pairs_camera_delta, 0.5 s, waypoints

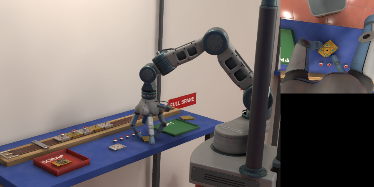R 31 169 1925, -2 96 27, -99 1 -11, 48, tips 0 -34 158, 124 0 138, 0 34 157, -125 0 138. Base. Camera 703, 2 -96 -27

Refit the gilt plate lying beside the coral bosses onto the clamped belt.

position x=+0 y=+8 z=+2 rotation rx=-0.1 ry=+0.1 rz=-0.2 grip=-14 thumb thumb_x=+0 thumb_y=+9 thumb_z=-2 index index_x=-1 index_y=+0 index_z=+1 middle middle_x=+0 middle_y=-11 middle_z=-3 ring ring_x=+1 ring_y=+0 ring_z=+1 | base forward=+0 left=+0 turn_left=+0.0
